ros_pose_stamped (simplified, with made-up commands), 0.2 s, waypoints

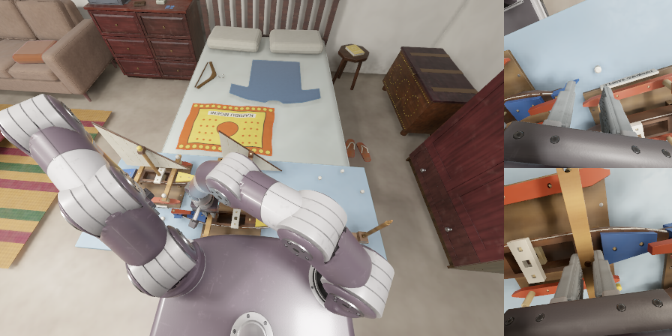R 285 200 118, 0 0 -100, 0 100 0, 19. L 257 418 161, 0 0 -100, 50 86 0, 36. Base. Head 5 57. Camera 11 10 913, 54 5 -84, 9 -100 0
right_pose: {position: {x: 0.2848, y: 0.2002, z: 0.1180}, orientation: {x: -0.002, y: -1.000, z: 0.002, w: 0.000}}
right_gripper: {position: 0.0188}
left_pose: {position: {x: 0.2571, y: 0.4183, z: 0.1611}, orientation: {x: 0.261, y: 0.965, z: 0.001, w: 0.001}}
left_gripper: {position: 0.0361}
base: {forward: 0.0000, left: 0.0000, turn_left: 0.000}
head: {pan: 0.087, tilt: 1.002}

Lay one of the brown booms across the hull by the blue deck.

right_pose: {position: {x: 0.2847, y: 0.2004, z: 0.1111}, orientation: {x: -0.003, y: -1.000, z: 0.001, w: 0.000}}
right_gripper: {position: 0.0001}
left_pose: {position: {x: 0.2572, y: 0.4182, z: 0.1611}, orientation: {x: 0.262, y: 0.965, z: 0.000, w: 0.001}}
